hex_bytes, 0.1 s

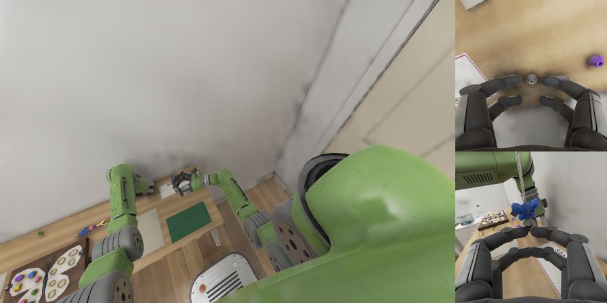R -268 686 362, -99 8 -11, -10 16 98, 3, tips 18 -11 131, 18 7 131, -18 6 130, -18 -6 130. L -451 794 375, -2 99 16, -99 0 -13, 26, tips 19 21 131, 18 -21 131, -18 -21 130, -18 21 130. Base. Camera 798, 0 76 65, 100 0 0

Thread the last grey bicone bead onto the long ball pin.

800800800800800800FFD800800800800800800800800800800800800805804801800800800CF37FD7DD7FD8008227FF8008218018007D97F9800800800
